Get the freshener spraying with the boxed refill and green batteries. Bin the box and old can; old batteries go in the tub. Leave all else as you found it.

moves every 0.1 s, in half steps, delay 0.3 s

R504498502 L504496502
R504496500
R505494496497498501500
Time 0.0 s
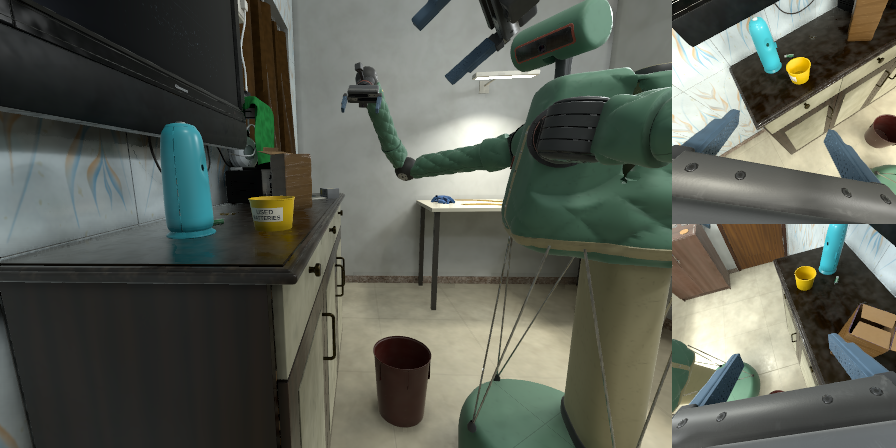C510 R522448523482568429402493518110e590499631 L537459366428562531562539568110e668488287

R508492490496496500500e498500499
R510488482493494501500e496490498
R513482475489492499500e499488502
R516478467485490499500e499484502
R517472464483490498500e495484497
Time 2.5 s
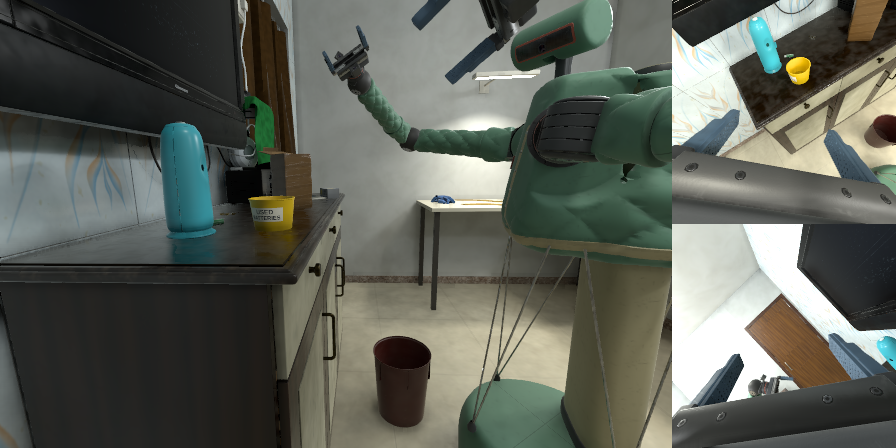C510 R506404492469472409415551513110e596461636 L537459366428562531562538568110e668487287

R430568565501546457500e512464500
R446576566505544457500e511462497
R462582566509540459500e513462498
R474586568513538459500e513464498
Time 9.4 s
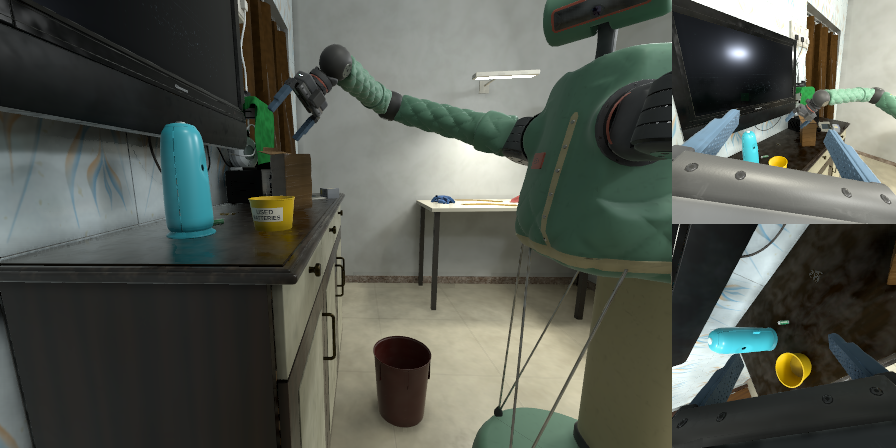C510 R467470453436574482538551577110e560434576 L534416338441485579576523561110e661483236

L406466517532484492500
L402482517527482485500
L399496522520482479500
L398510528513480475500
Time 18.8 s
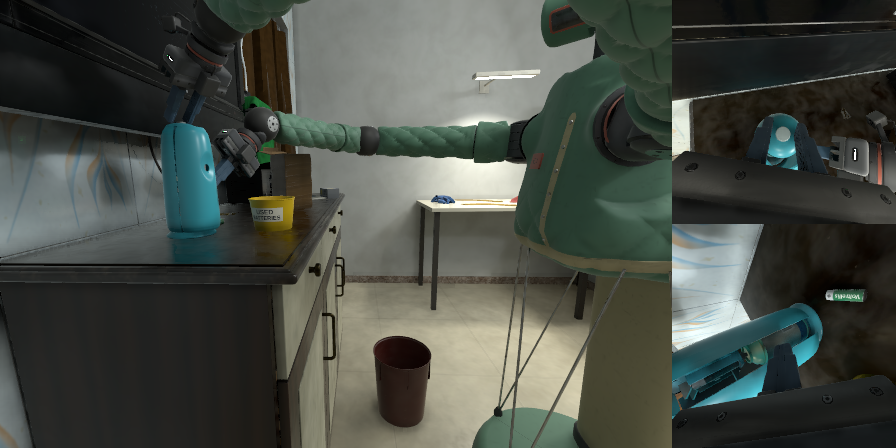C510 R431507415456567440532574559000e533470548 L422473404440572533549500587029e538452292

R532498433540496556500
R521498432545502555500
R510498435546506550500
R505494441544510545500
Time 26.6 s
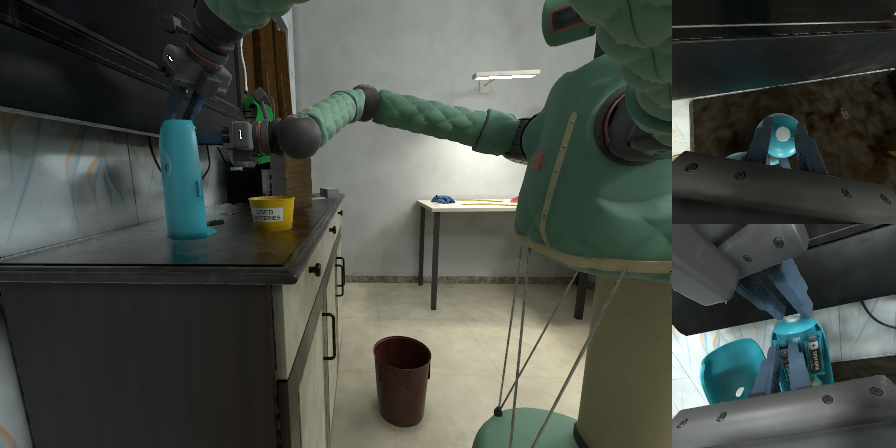C510 R429483399400500495495500600012e527443514 L422473404440572533549500587029e538452293

R572514514505490478500
R556524522509482466500
R539530524512476457500
R531534526514474453500
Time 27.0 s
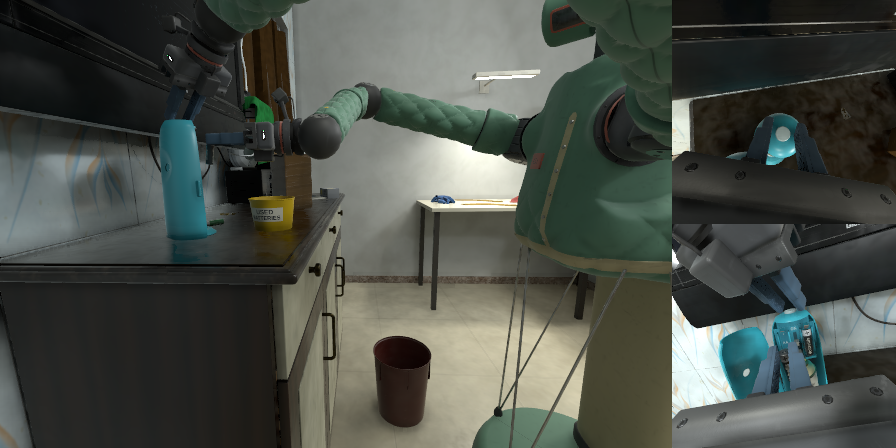C510 R440484400400503494494499600012e529440518 L422473404440572533549500587029e538452293

R529534525515476451500
R534536525515476451500
R534532525514474453500
R533530527514474453500
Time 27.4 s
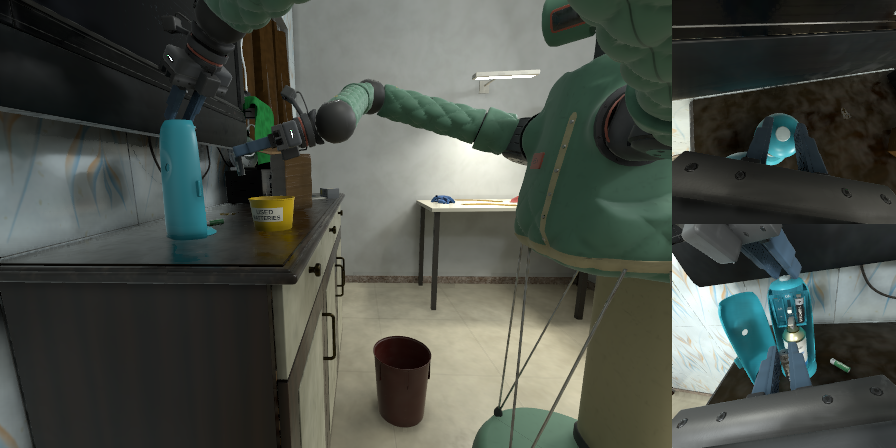C510 R450490405408532480477495597012e535433531 L422473404440572533549500587029e538452293

R533528527513478455500
R528520520509482464500
R519514515506486476500e501502503
R511506508503492486500
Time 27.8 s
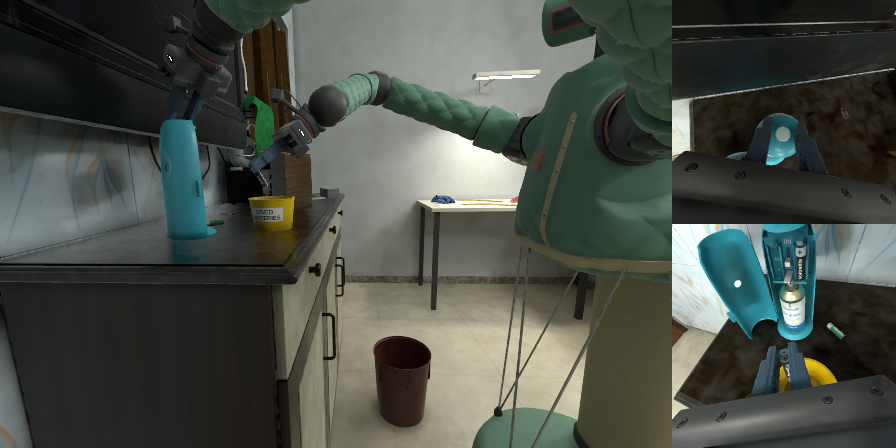C510 R457498410430565470457496590012e542424538 L422473404440572533549500587029e538452293

R505500503
hold
hold
R503514504
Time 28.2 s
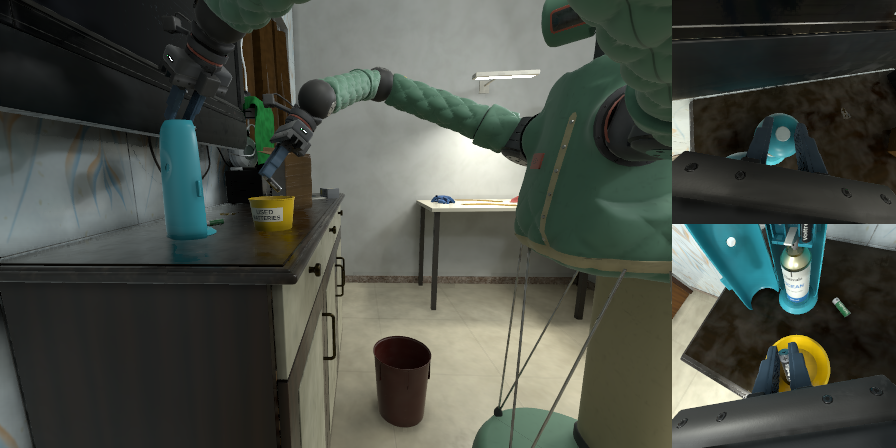C510 R461502413447578467448501585012e544422540 L422473404440572533549500587029e538452293

R502530505502502501500
R502546505
R503552504
R503554504e481532489
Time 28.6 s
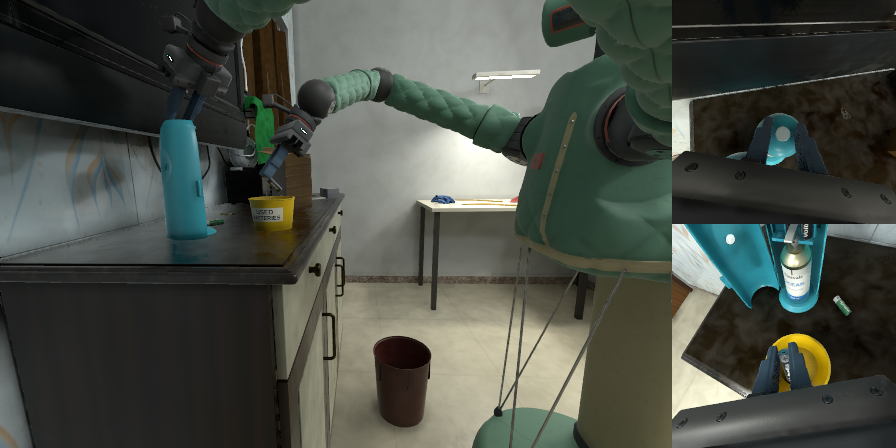C510 R462503413448579467448501585012e543422540 L422473404440572533549500587029e538452293

R503546504
R504538502
R502530501502500501510
R502516501
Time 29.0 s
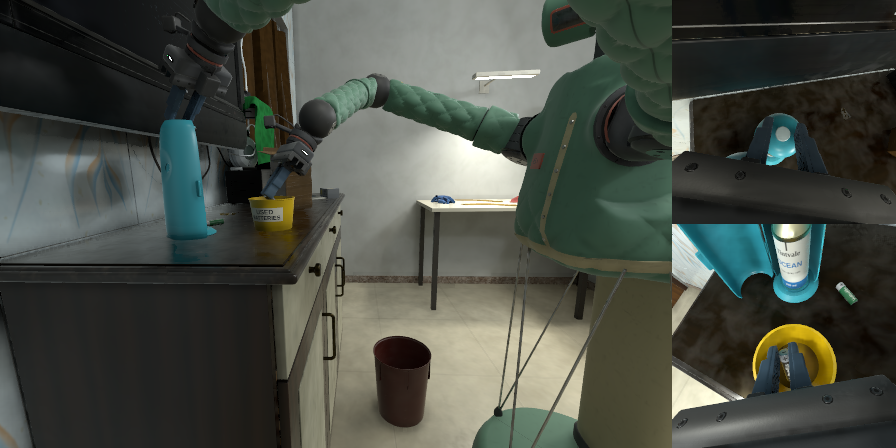C510 R461514414447579468449500586012e541427539 L422473404440572533549500587029e538452293

hold
hold
hold
hold
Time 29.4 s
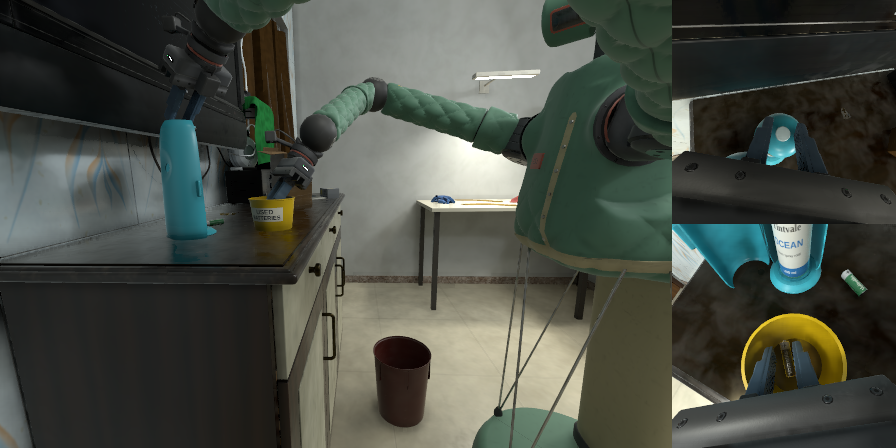C510 R462521414447579469448499586022e539431538 L422473404440572533549500587029e538452293

hold
hold
R503480504498500499500
R505460503
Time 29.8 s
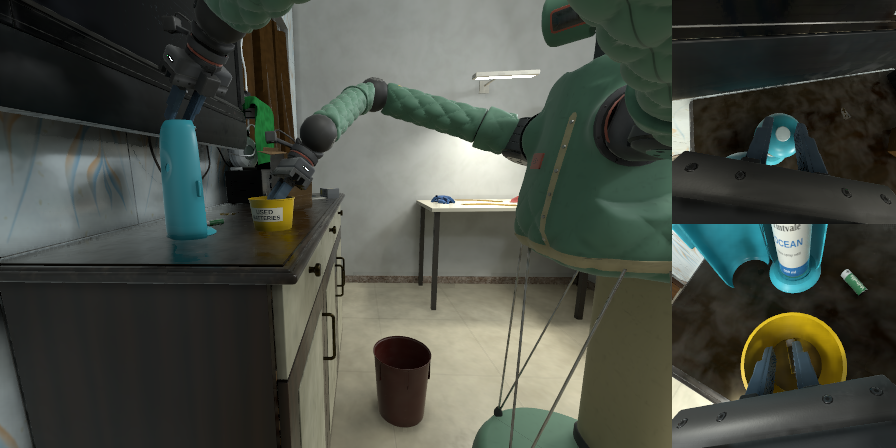C510 R462521414447579469449499586022e539431538 L422473404440572533549500587029e538452293

R505438503e511476501
R503424504500500500512e513470501
R486426513500500496500e511478501
R463442525504500489500
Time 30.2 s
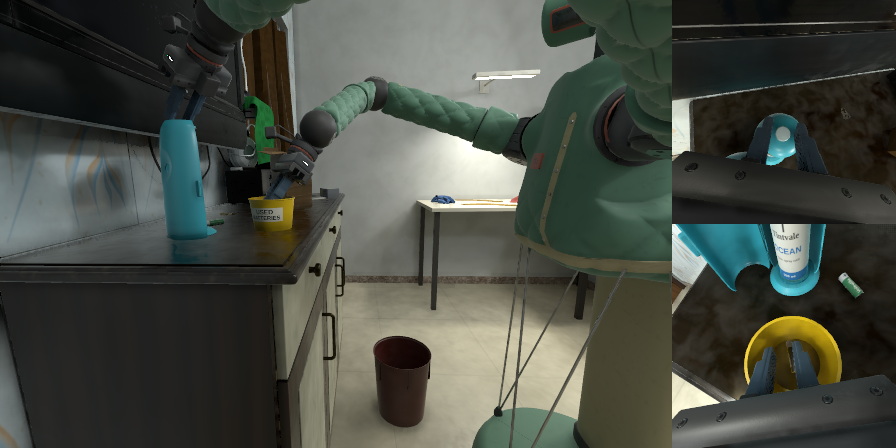C510 R462519414447579469449500586022e540429540 L422473404440572533549500587029e538452293

R436478538509502484500
R417512543511502481500
R412538543511502481500e460560469
R418548542510502482500e461560463 L499530502
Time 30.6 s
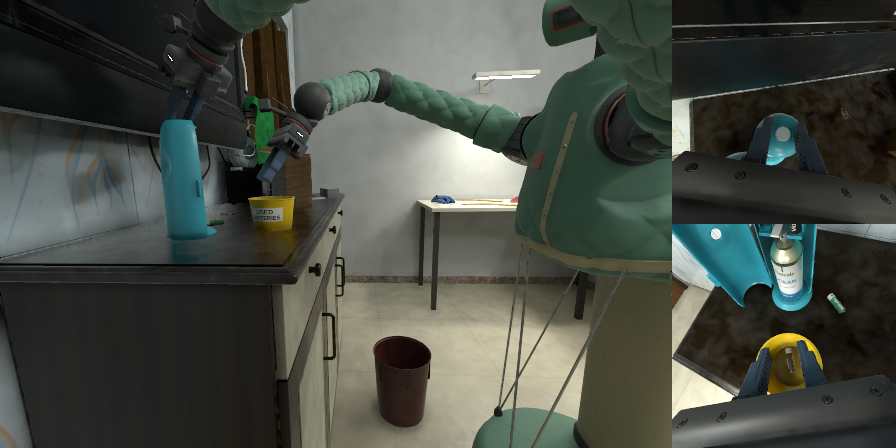C510 R458503417450581470449501586034e543423541 L422473404440572533549500587029e538452293

R431550538510502485500e462560461
R443550533509502487500e466560463
R455538523508502490500e473550467
R470526518503502495500e479538472
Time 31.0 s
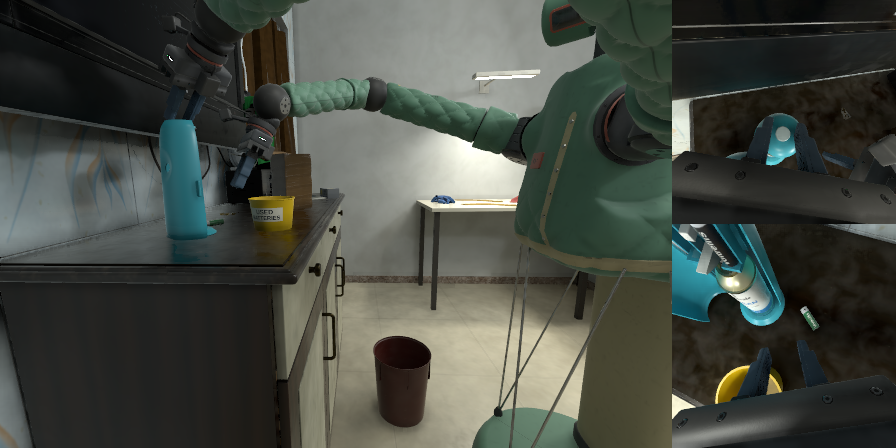C510 R442508425461589476450501586034e537432536 L422473404440572533549500587029e538452293

R486512508
R497502505502500501500
hold
R502498501500500500500
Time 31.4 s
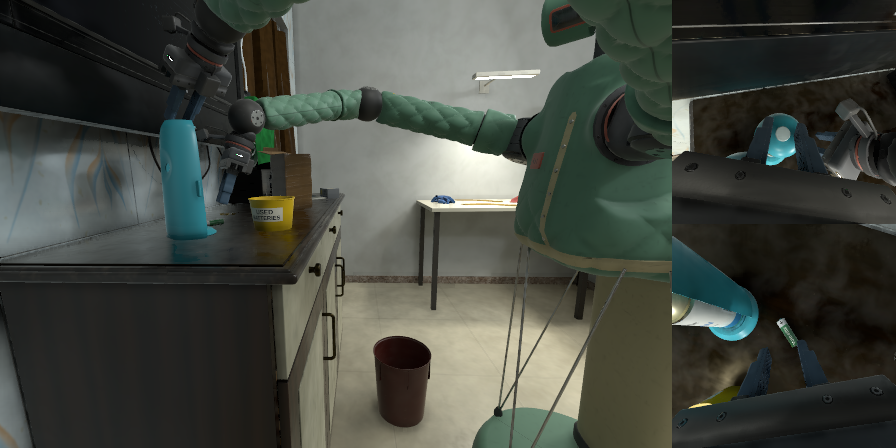C510 R429518431470594482451501587034e532441531 L422473404440572533549500587029e538452293

R499500502 L499528502
R491512500
R482526495
R480534491
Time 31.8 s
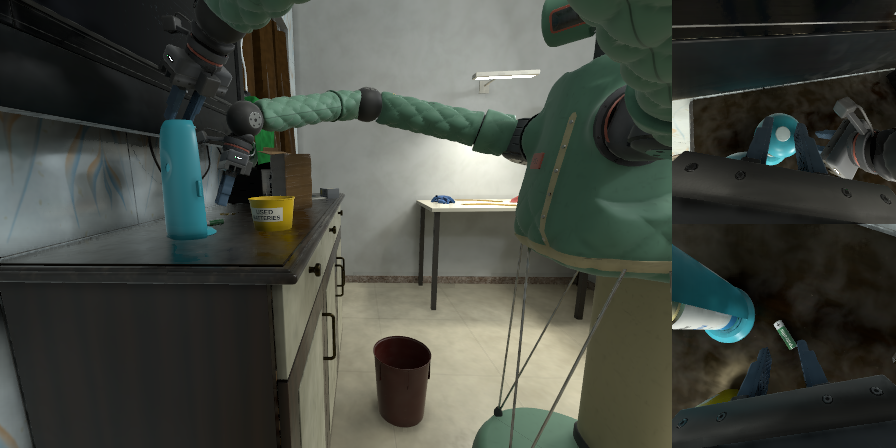C510 R429519431470594483451500587034e532441530 L422473404440572533549500587029e538452293

R483534493
R491530495502500501500e485530473
R496526498e487524477
R500512500500500500500e491518484
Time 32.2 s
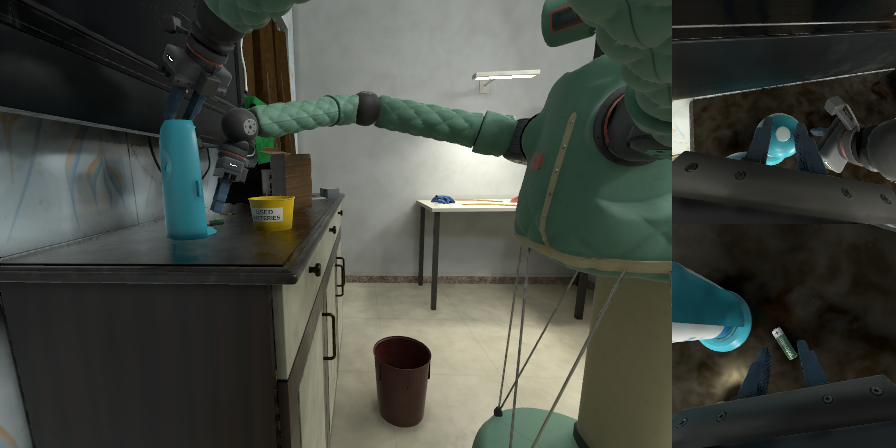C510 R425524430471594483451501587034e530445527 L422473404440572533549500587029e538452293

R502504501e492520489
R502498501e492518489
R501498503500500500465
hold
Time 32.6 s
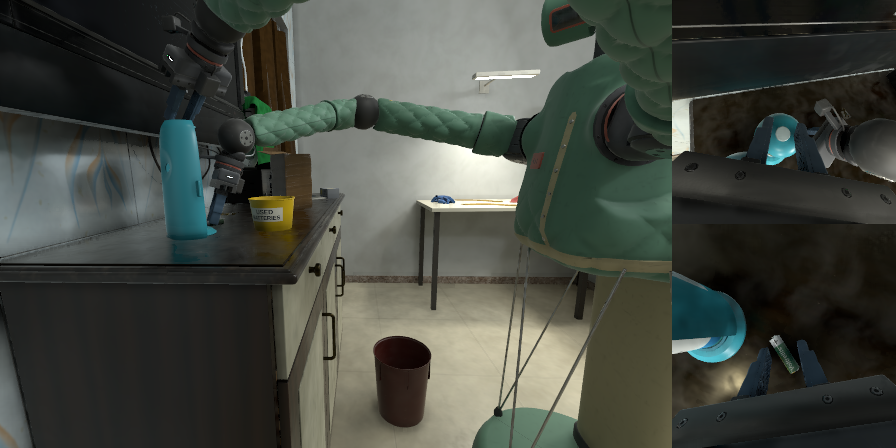C510 R424530429470594483451500587034e528448525 L422473404440573533549500587029e538452293

hold
hold
hold
hold
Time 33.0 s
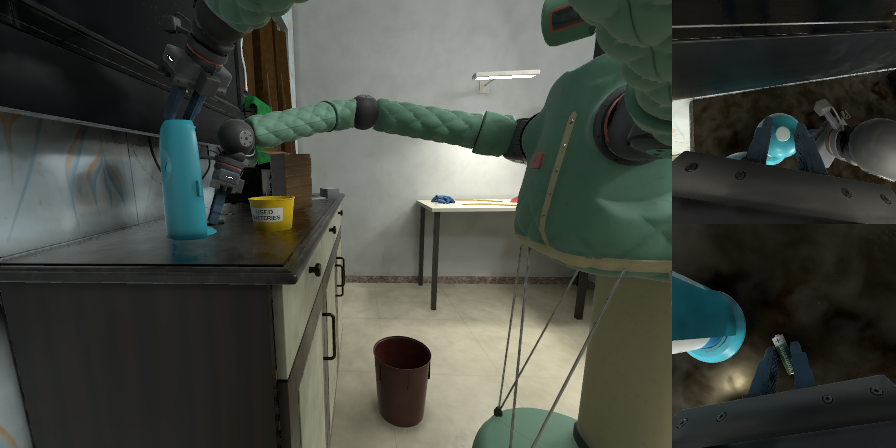C510 R424530429471594483451500587013e528448525 L422473404440573533549500587029e538452292

R515492510
R529486523499504502500
R541486538499518502500
R549494547500534500500e518466526
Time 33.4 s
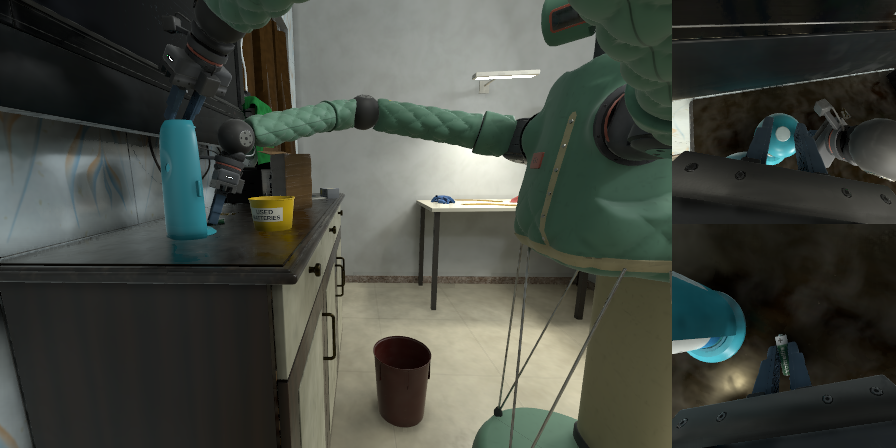C510 R424530429471594483451500587012e528448525 L422473404440573533549500587029e538452292

R554498552501542498500e520462522
R555498549501542498500e519466520
R546500541501534498500e515476515
R531502531500522500500e507490508
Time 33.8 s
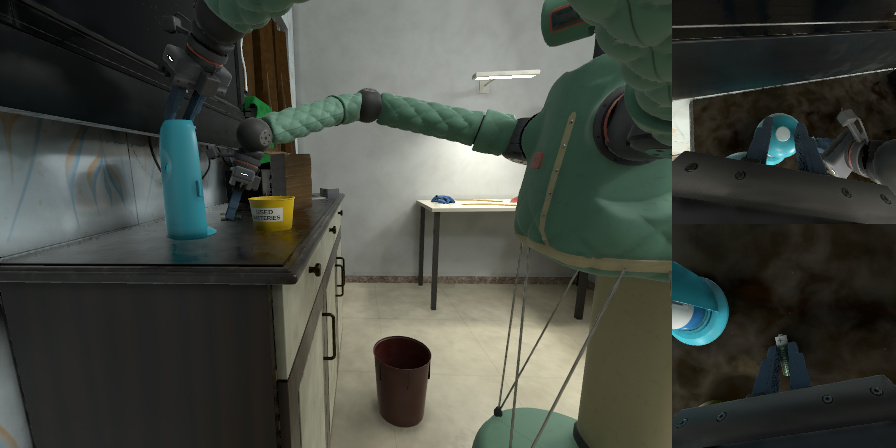C510 R432528437467594487464500593012e533441533 L422473404440573533549500587029e538452292

R523506524 L499528502
R520508518500504500510
hold
R505500503
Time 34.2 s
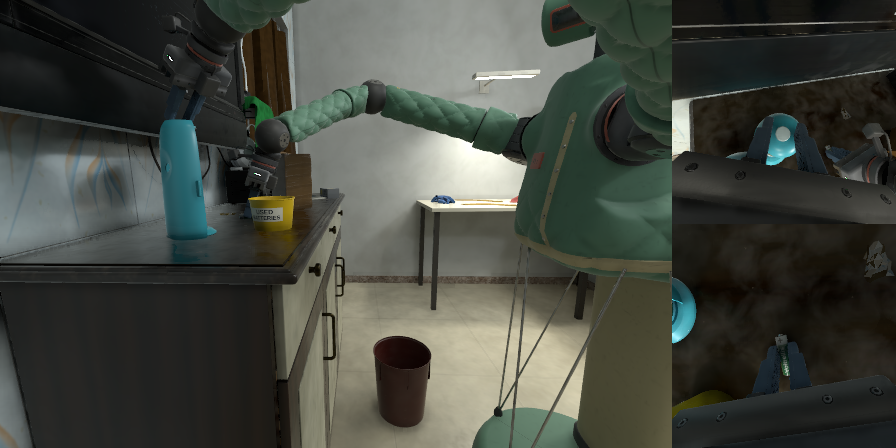C510 R442529446465594496489500599012e538433538 L422473404440572533549500587029e538452292

hold
R501500503499500497500
R496500503501500489500
R495500502503500479500
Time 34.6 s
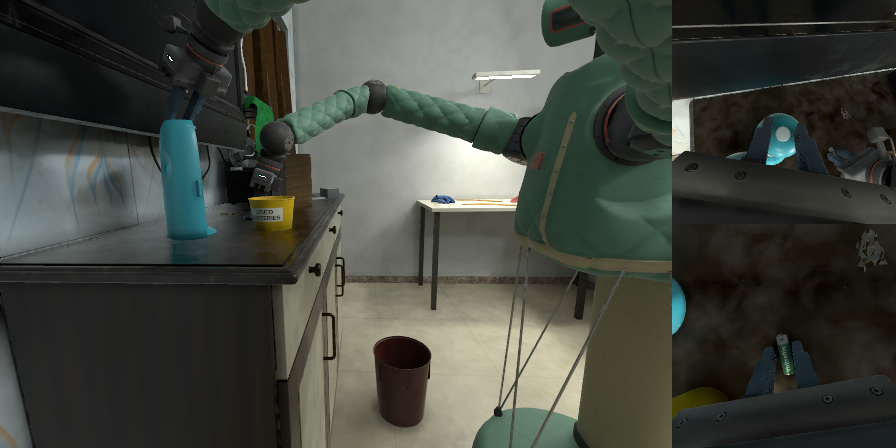C510 R444530447465594496490500599022e539432540 L422473404440573533549500587029e538452292

R492500498504500468500
R488500500504500463500e467546452
R491500500502498467500e468542450
R496498500503500474478
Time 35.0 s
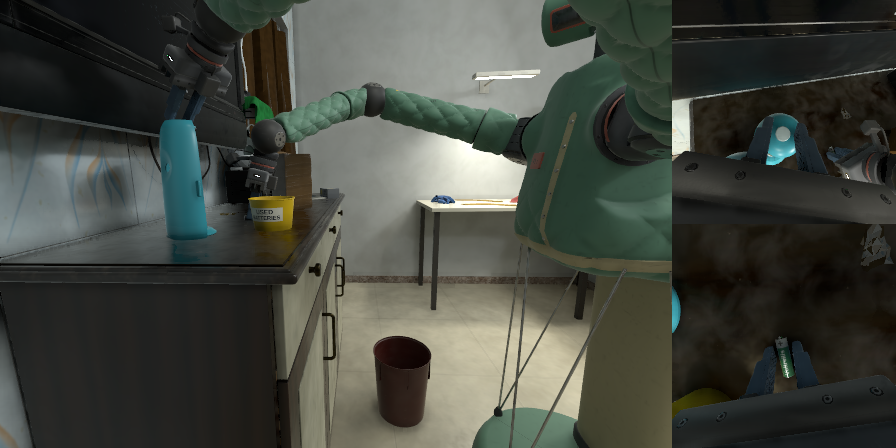C510 R443530447474596497490500599022e537435539 L422473404440573533549500587029e538452293

R499498502501500485500
hold
hold
hold
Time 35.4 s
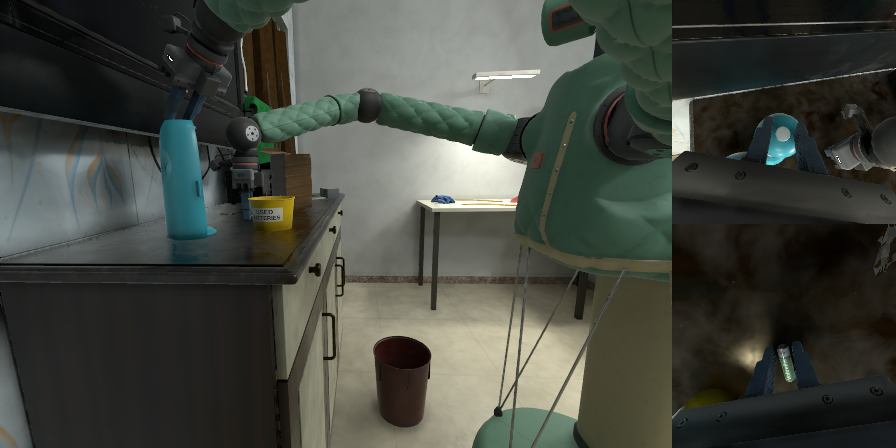C510 R440531447499600500490500599022e532441531 L422473404440573533549500587029e538452292

hold
hold
R502498501
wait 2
R501480503
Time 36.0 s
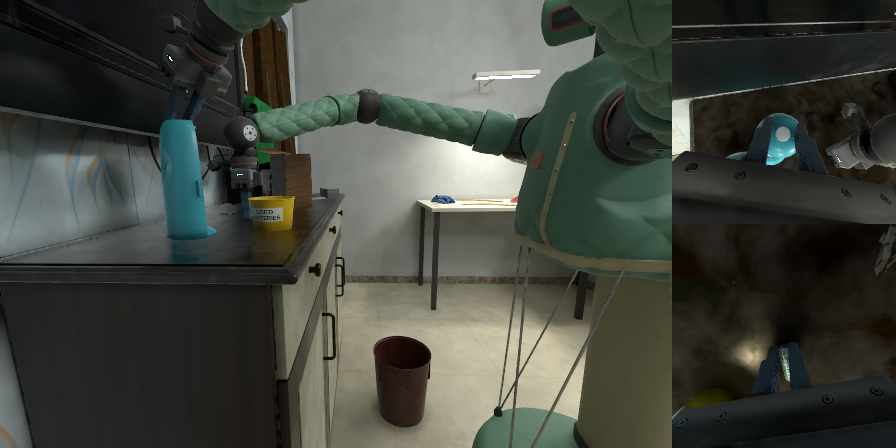C510 R440530447500600500489500599012e531442530 L422473404440573533549500587029e538452292

R501460503
R502438501e502482488
R503424499501500503500e505474487
R504416489499500513500e511464492
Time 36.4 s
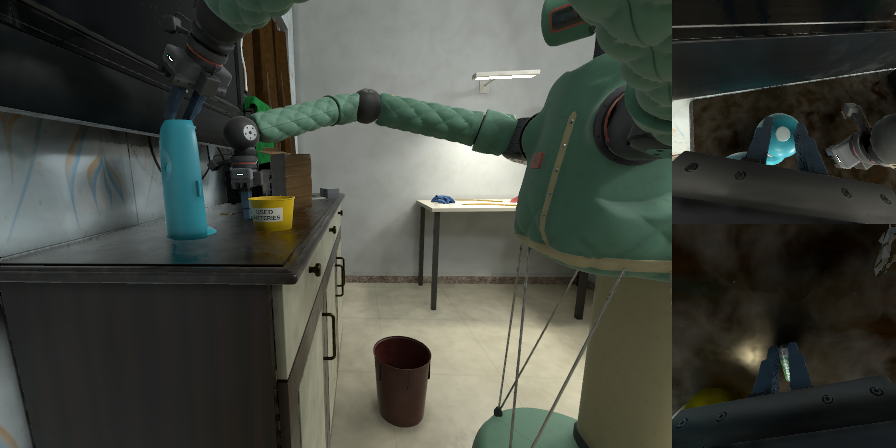C510 R440529447500600500489500599012e532442530 L422473404440573533549500587029e538452292

R505414473497502526500e519452499
R511416451497502546500e528432499
R514426433497502564500e535420490
R514436425496502571500e535418474
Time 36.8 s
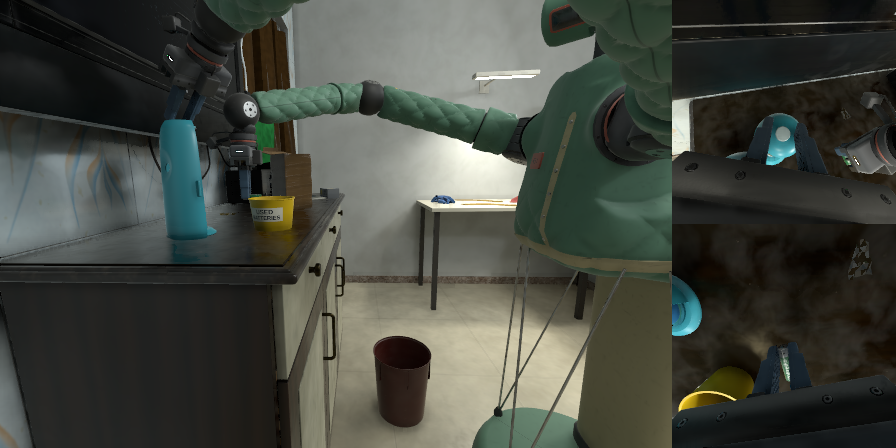C510 R441514446496600500489500599012e535433531 L422473404440573533549500587029e538452292

R515444424495502572500
R514454428494502570500
R514466433496502566500 L499530502
R511470438495502563500
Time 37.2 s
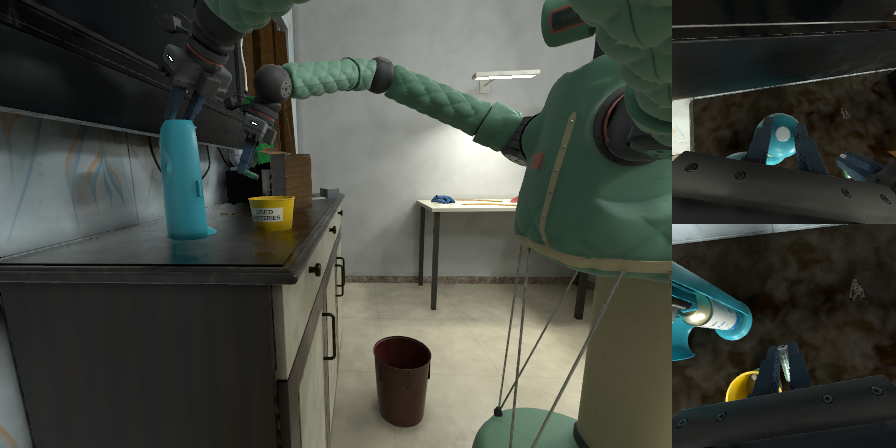C510 R443498432454589498492498600012e544414529 L422473404440572533549500587029e538452292

R510472437495502563500
R508474431494502570500
R499476431492500569500
R470482442494500556500
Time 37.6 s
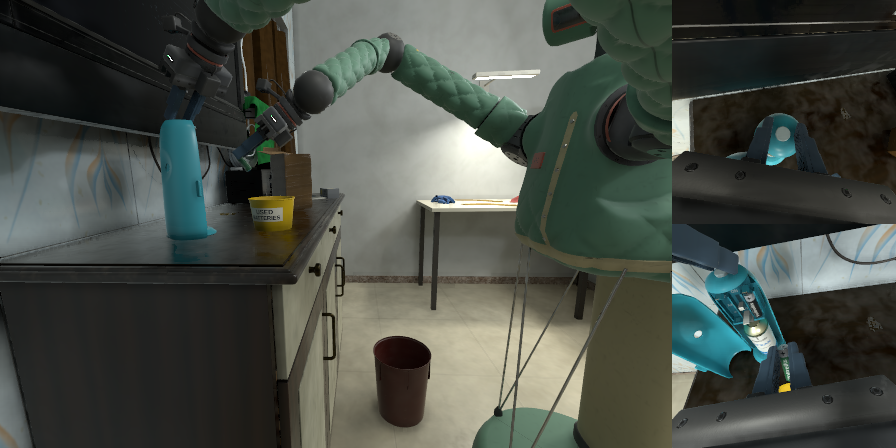C510 R446490417417555497495498600012e547403518 L422473404440572533549500587029e538452293

R447484464497500539500
R448488483499500522500
R461492497499500511500
R481494501
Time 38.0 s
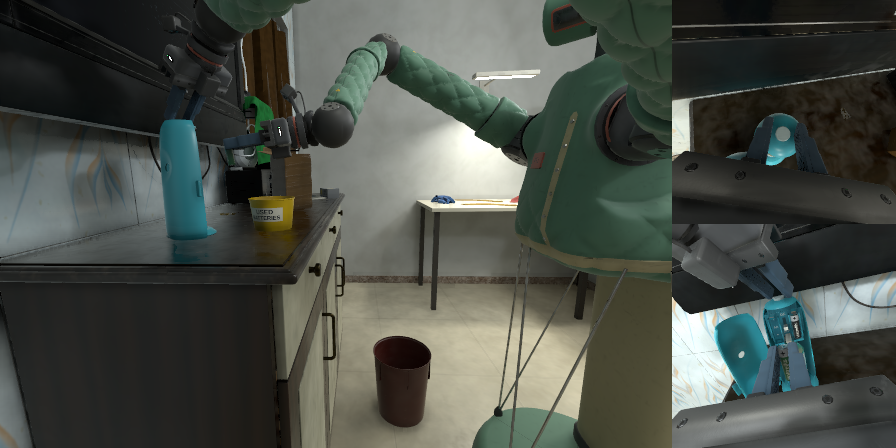C510 R444485402401512495495500600012e540411503 L422473404440572533549500587029e538452293

hold
hold
R484498500501502503500e492514482
R468498501
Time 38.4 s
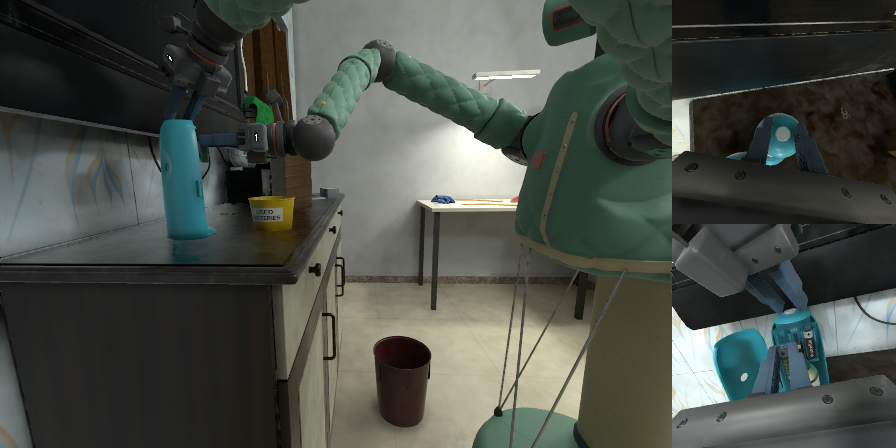C510 R435484399400501495495500600012e537416499 L422473404440572533549500587029e538452293

R470500500e484532491
R478500502e481538506
R482496504e481540510
R485496503e483538507
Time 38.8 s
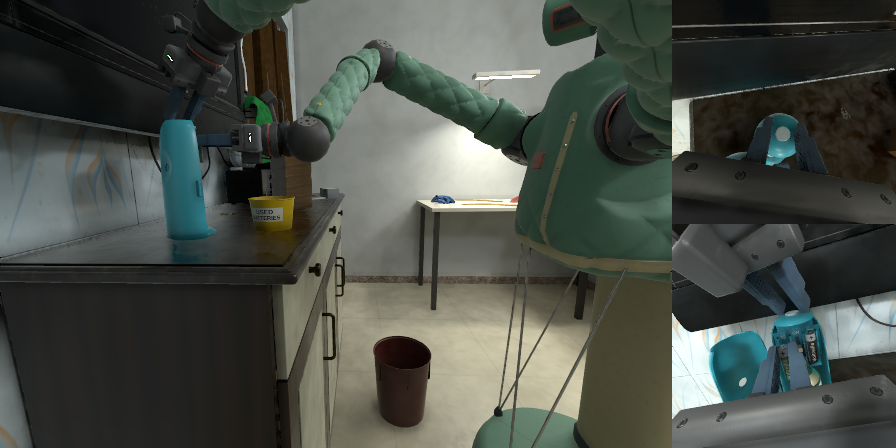C510 R432484399400499496496500600012e536417497 L422473404440572533549500587029e538452293

R486498501e487530499
R486496501
hold
hold
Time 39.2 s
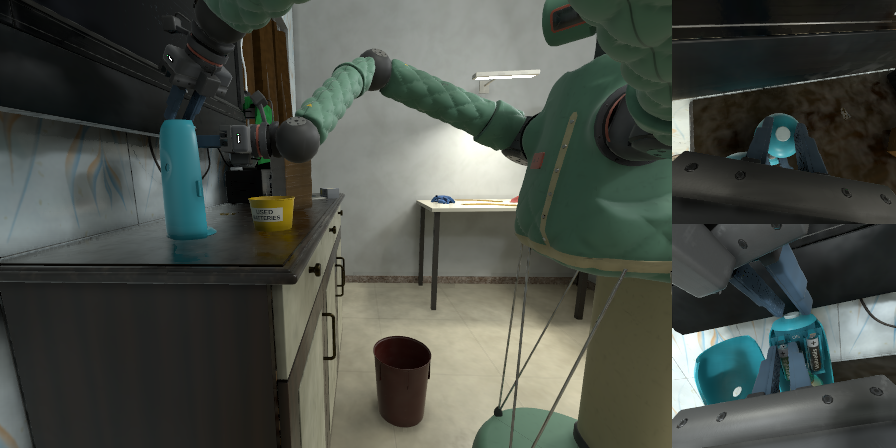C510 R427484399400500496496500600012e533422500 L422473404440572533549500587029e538452293

R499498502500500500510
R501498503498500499507
R503498504
R505498503
R515502501
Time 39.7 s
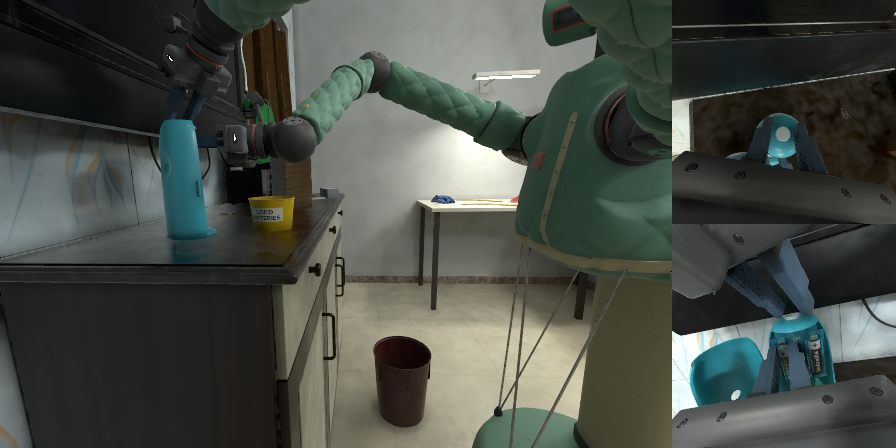C510 R426484399400500496496500600012e533424500 L422473404440572533549500587029e538452293

R524504502
R517502502
hold
hold
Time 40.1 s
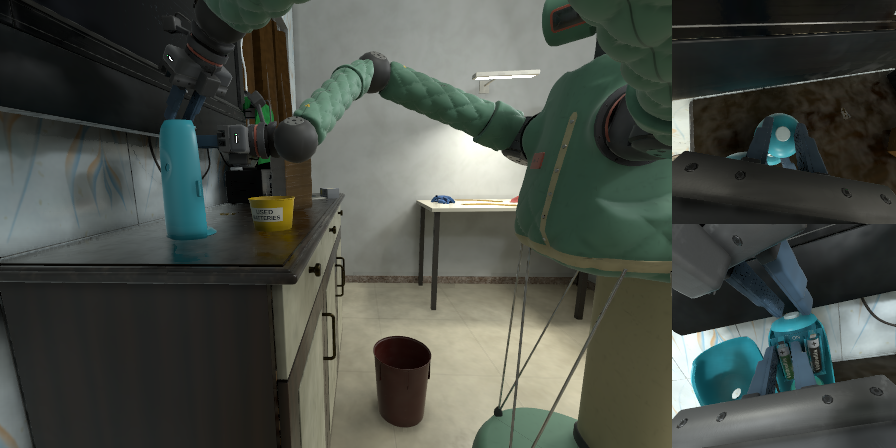C510 R427485399400500496496500600019e533423500 L422473404440572533549500587029e538452293

R502506501500500500490
R504510502502500501500
R503508504
R499500502
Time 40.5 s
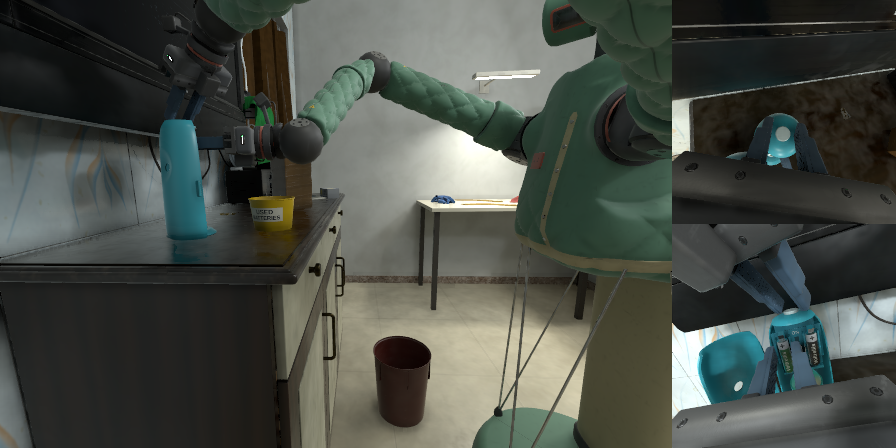C510 R429485399400500496496500600019e533423501 L422473404440572533549500587029e538452293

R493498501
R488498500
R489498503
R494496503
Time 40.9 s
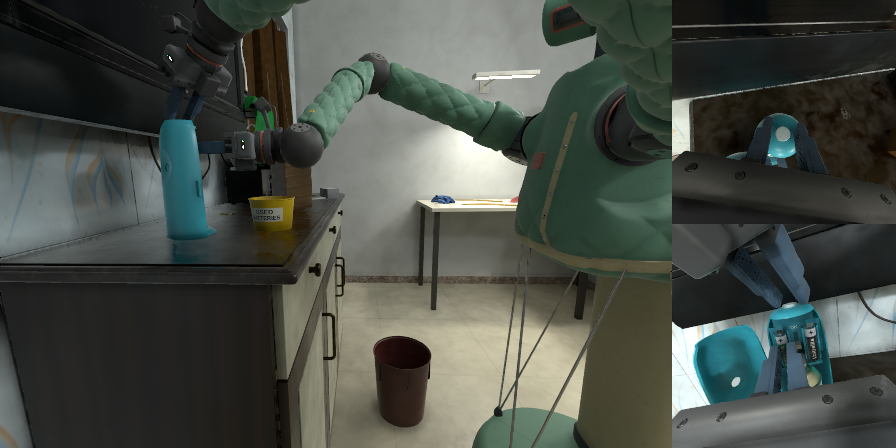C510 R429487399400500496496499600009e533424501 L422473404440572533549500587029e538452293

R494496503
R495496502
R495496502
R496498503
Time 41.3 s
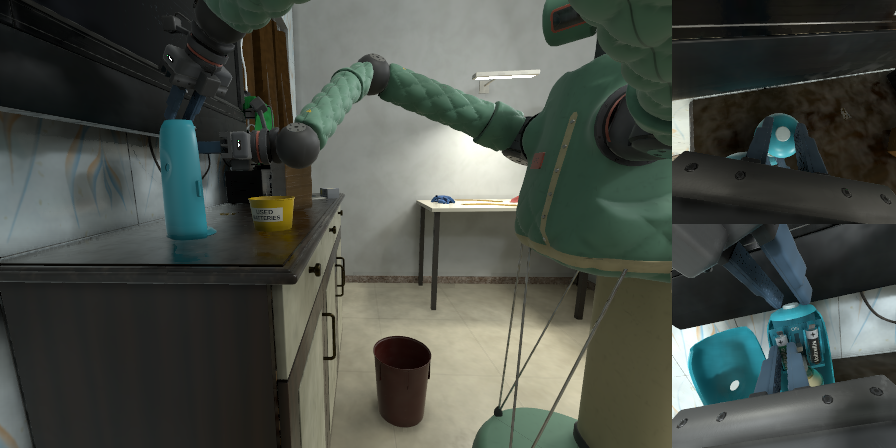C510 R427487399400500496496500600009e532425500 L422473404440572533549500587029e538452293

hold
hold
R513494505
R529490509
R531484522497500501500e506490515
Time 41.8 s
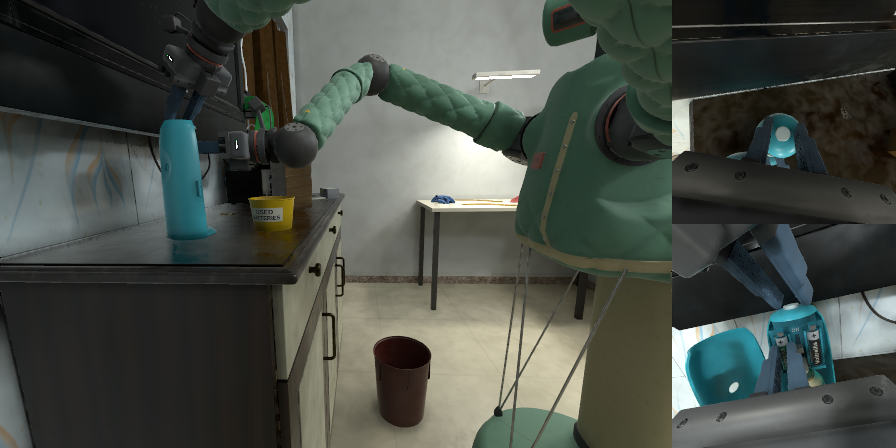C510 R426487399400500496496500600009e532425500 L422473404440572533549500587029e538452293

R523476538
R509474546
R498476542
R488480526
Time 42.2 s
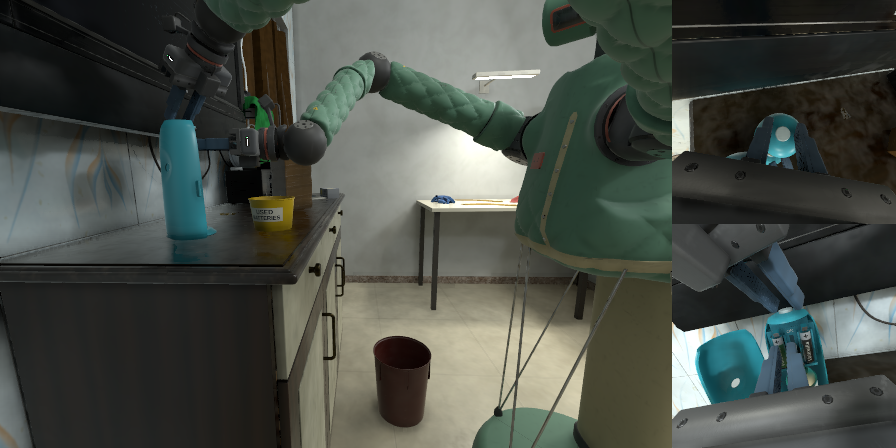C510 R431485402400500496496501600009e534423503 L422473404440572533549500587029e538452293

R486486508
R486490501
R486492501
R486494501
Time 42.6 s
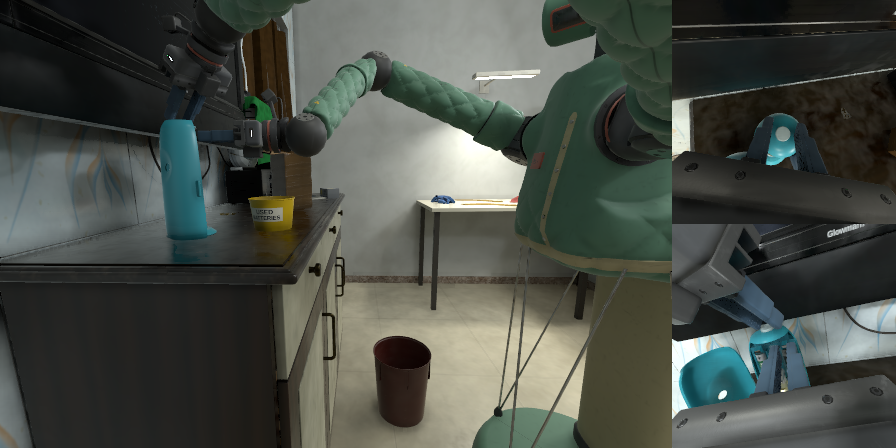C510 R430480409400500495495501600009e536419510 L422473404440572533549500587029e538452293

R483496502
R481498501e492512482
R483498502e492512482
R491496500e492514489
